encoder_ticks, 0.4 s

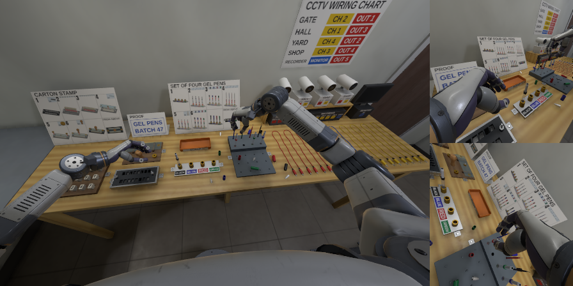R joints 52 42 -45 98 64 -72 3, 599 -177 196, -2 3 -100, 78 62 0, 20, tips 15 29 125, 24 65 125, 6 64 125, -10 40 66, -21 39 59. L joints 15 60 -26 99 118 -35 -19, 532 241 154, 3 -73 -68, -92 25 -30, 24, tips 15 -27 124, 21 -66 126, 4 -66 126, -12 -67 122, -27 -69 109. Torso joints 725. Base. Head -7 49. Camera 128 -9 654, 66 -8 -75, -12 -99 0
2638,2527,1536,3161,2778,1234,2077,20,15,29,125,24,65,125,6,64,125,-10,40,66,-21,39,59,2213,2731,1748,3172,3389,1654,1827,24,15,-27,124,21,-66,126,4,-66,126,-12,-67,122,-27,-69,109,725,0,0,2048,1970,2602

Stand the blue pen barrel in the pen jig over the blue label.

2626,2609,1569,3066,2872,1271,1917,20,15,29,125,24,65,126,6,64,125,-10,40,66,-21,39,59,2213,2729,1747,3170,3389,1653,1825,24,15,-27,124,21,-66,126,4,-66,125,-12,-67,122,-27,-69,109,727,0,0,2048,1971,2602
